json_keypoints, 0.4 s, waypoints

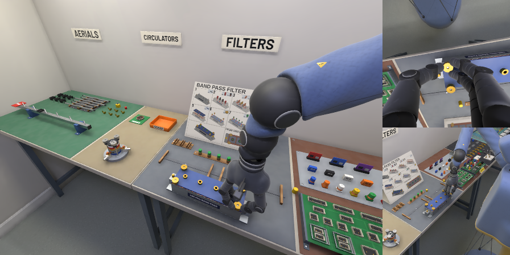R 465 -20 85, 0 0 -100, 31 95 0, 11, tips 0 -17 176, 15 17 178, -15 16 177. Camera 139 24 576, 78 27 -57, 32 -95 0
{"arm": {"points": [464.5, -19.9, 205.2, 460.1, -34.5, 85.2, 469.5, -5.3, 85.2], "thumb": [0.0, -16.7, 176.3], "index": [15.2, 16.7, 177.7], "middle": [-15.2, 16.3, 177.1]}}

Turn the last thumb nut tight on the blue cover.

{"arm": {"points": [464.0, -18.5, 206.0, 453.7, -28.7, 86.0, 474.2, -8.0, 86.1], "thumb": [0.0, -17.7, 176.3], "index": [15.2, 17.7, 177.7], "middle": [-15.2, 17.4, 177.1]}}
